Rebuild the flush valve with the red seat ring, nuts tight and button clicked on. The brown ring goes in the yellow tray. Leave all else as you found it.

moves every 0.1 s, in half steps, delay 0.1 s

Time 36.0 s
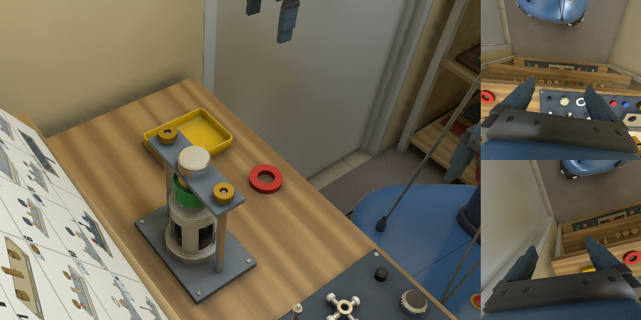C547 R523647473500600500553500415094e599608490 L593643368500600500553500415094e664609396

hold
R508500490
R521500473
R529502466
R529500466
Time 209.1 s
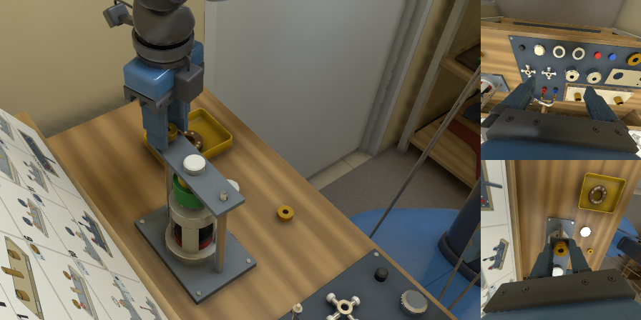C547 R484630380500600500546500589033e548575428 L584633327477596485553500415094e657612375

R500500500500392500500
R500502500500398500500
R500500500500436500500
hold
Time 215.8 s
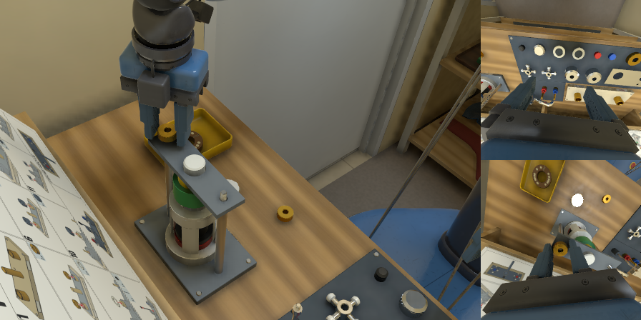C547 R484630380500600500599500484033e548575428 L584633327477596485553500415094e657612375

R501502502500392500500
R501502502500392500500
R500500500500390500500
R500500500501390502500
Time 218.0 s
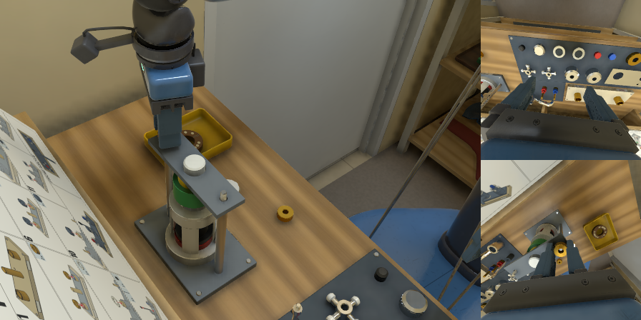C547 R484630380500600500483499598025e548575427 L583633327477596485553500415094e657612375

R500500500500608500500
R500500500500610500500
R502500499500608500500
R502500499500608500500
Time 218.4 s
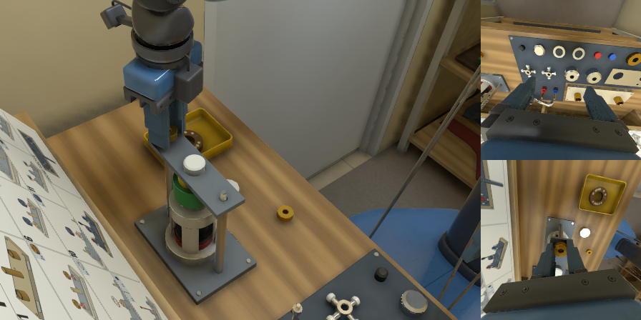C547 R484630380500600500561499579025e548575427 L584633327477596485553500415094e657612375

R502500499500608500500
R502500499500610500500
R502500499500610500500
R500500500500608500500
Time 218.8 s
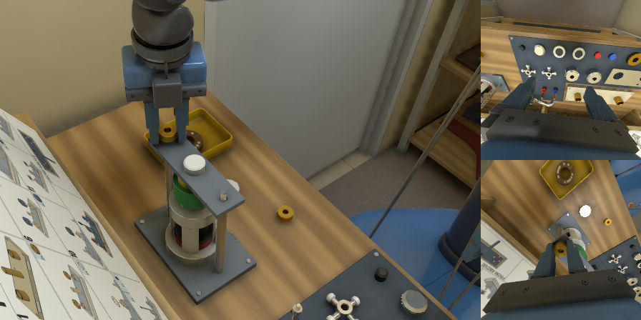C547 R484630380500600500600500508025e548575427 L583633327477596485553500415094e657612375

R500500500500608500500
R500500500500610500500
R500500500500608500500
R500500500500608500500
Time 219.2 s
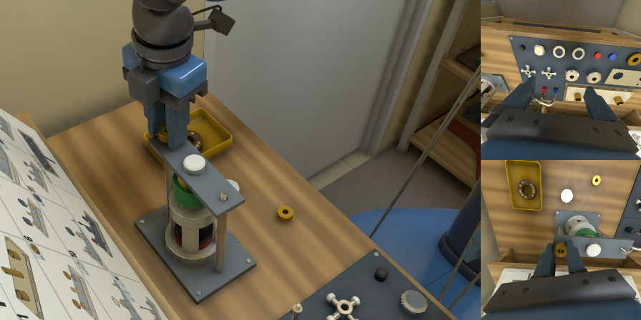C547 R484630380500600500573500431025e548575428 L584633327477596485553500415094e657612375

R500500500500610500500
R500498500500610500500
R500498500500608500500
R500498500500608500500
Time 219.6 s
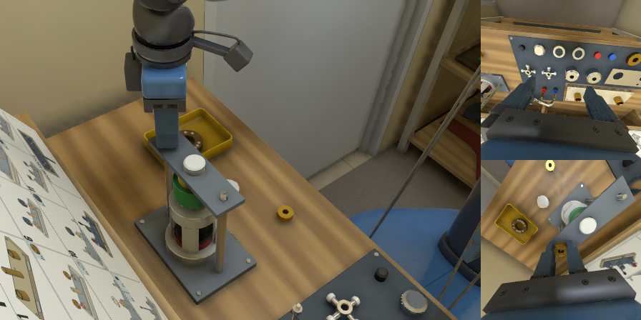C547 R484630380500600500497500400025e548575428 L584633327477596485553500415094e657612375

R500498500500608500500
R500498500500610500500
R500498500500610500500
R500498500500608500500
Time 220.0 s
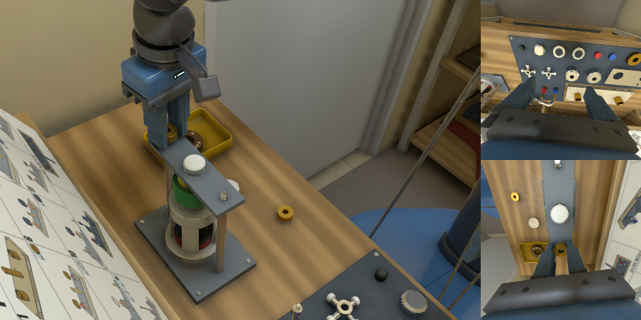C547 R484630380500600500424500435025e549575428 L584633327477596485553500415094e657612375

R500498500500608500500
R500498500500610500500
R500498500500610500500
R500498500500608500500
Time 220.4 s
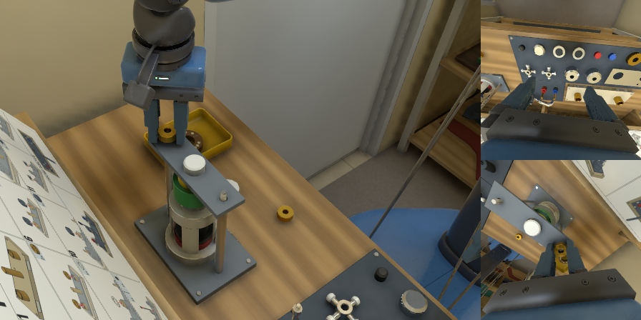C547 R484630380500600500401500513025e549575428 L583633327477596485553500415094e657612375

R500498500500600500510
R500498500500562500508
R500498500500522500500
hold
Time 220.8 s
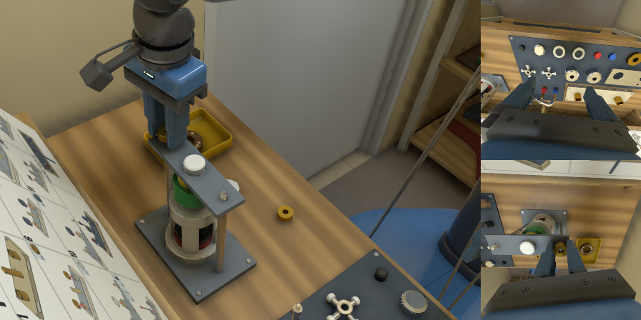C547 R484630380500600500425500566025e548575427 L583633327477596485553500415094e657612375

hold
hold
R503502501500492500500
R503502501500452500500
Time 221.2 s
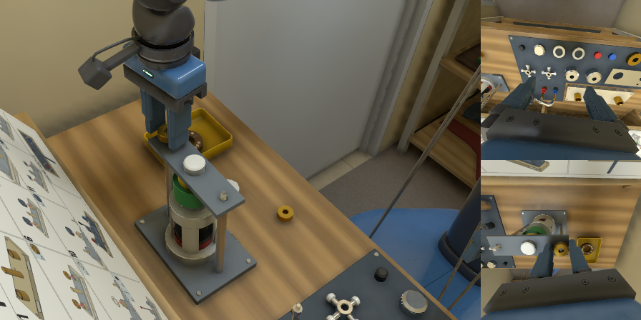C547 R484629380499600500425500566033e548575427 L584633327477596485553500415094e657612375

R501502502500412500500
R500500500500396500500
R500500500500392500500
R500500500500390500500
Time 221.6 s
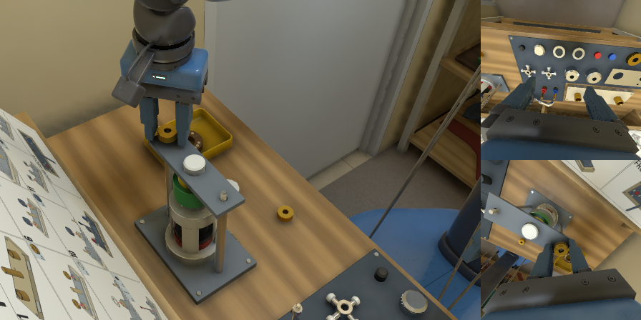C547 R484630380499600500400499506033e549575428 L584633327477596485553500415094e657612375

R500500500500390500500
R500500500500392500500
R500500500500392500500
R501500502502392499500
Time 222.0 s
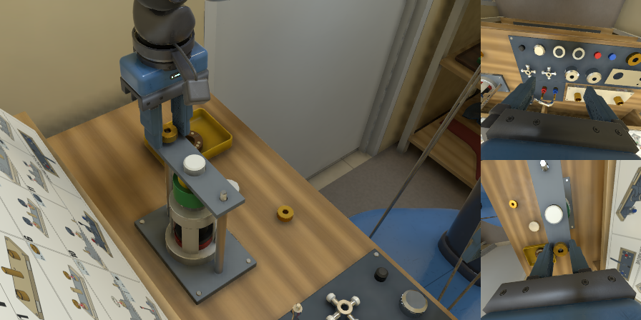C547 R484630380500600500429499430033e548575428 L584633327477596485553500415094e657612375

R501500502500392500500
R500502500500390500500
R500502500500390500500
R500500500500392500500
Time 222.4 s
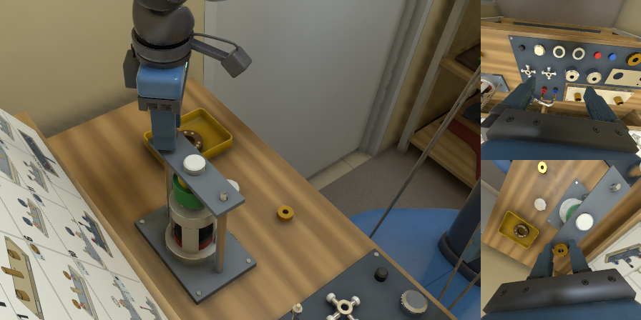C547 R484630380500600500505500400033e548575428 L584633327477596485553500415094e657612375

R501500502500392500500
R501500502500392500500
R500500500500392500500
R500500500500390500500
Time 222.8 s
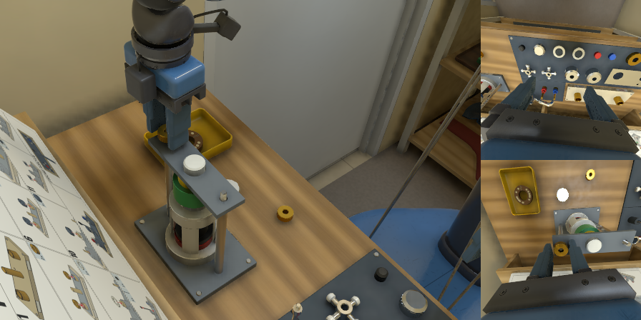C547 R484630380500600500577500436033e548575428 L584633327477596485553500415094e657612375

R502500499500390500500
R502502499500392500500
R500502500501392502500
R500500500501392502500
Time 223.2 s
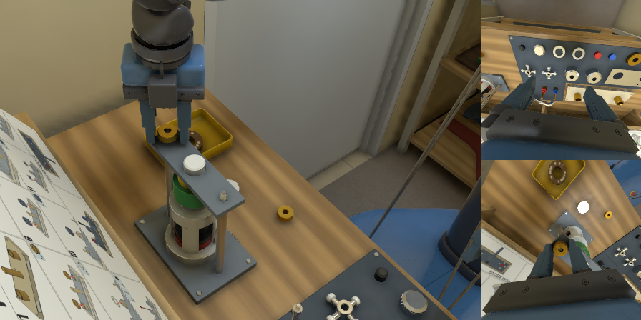C547 R484630380500600500599500515033e548575427 L584633327477596485553500415094e657612375

R501500502500392500500
R501500502500392500500
R500500500500390500500
R500500500500390500500
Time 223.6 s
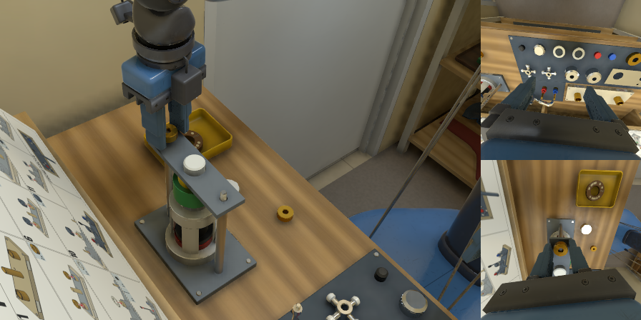C547 R484630380500600500555500583033e548575428 L584633327477596485553500415094e657612375

R500500500500392500500
R500502500500392500500
R500500500500400500500
R500500500500438500500
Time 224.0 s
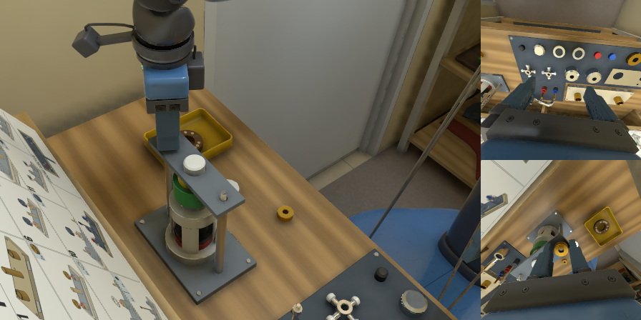C547 R484630380500600500476500597033e548575427 L584633327477596485553500415094e657612375

R500500500500478500500
hold
R501500502500502500481
hold
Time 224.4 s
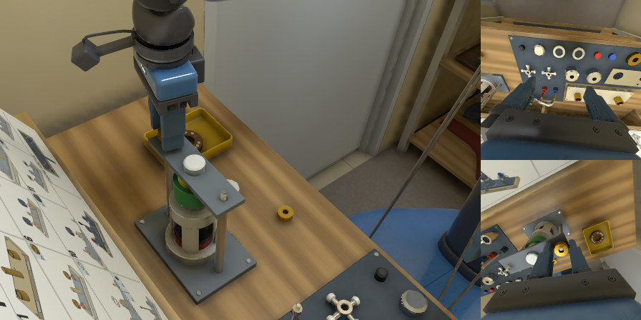C547 R484629380500600500458500591033e548575427 L584633327477596485553500415094e657612375

R500502500500500500500
hold
hold
hold
hold
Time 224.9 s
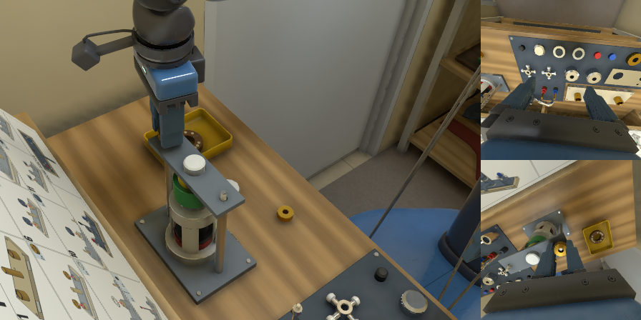C547 R484629380500600500458500591023e548575427 L584633327477596485553500415094e657612375

R500500500500546500500
R500500500500594500500
R500500500500608500500
R500500500500608500500
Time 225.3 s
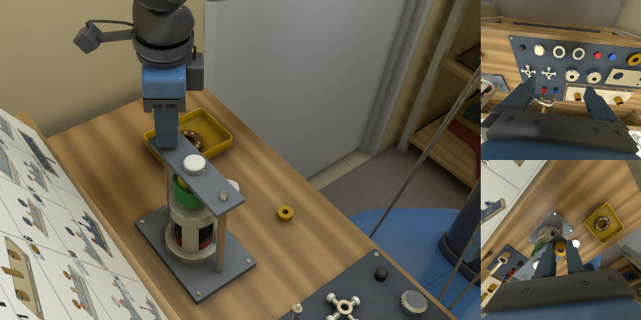C547 R484629380500600500503500600023e548575427 L584633327477596485553500415094e657612375

R500500500500608500500
R500500500500608500500
R500500500500608500500
R500500500500610500500
